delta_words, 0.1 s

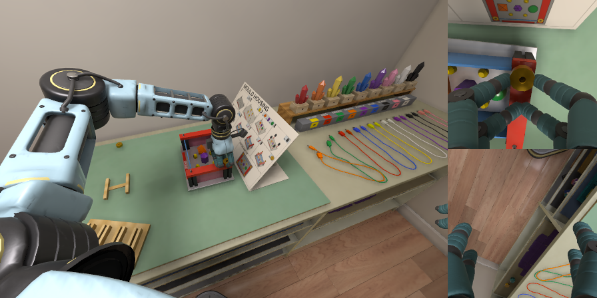R 473 329 104, 0 100 0, -76 0 65, 112, tips 19 -66 131, 19 66 131, -19 66 131, -19 -66 131. L -9 487 416, 0 100 0, 37 0 -93, 21, tips 18 18 130, 19 -19 131, -19 -6 127, -19 4 126. Base. Head 27 45. Camera 603, 0 71 71, 100 0 0

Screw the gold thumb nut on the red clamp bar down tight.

R right 0 tipaway 0i500500500m500500500r500500500 L left 1 away 7 cw 17 close 15t500475488i500539477m500524484r500476484 B500500500
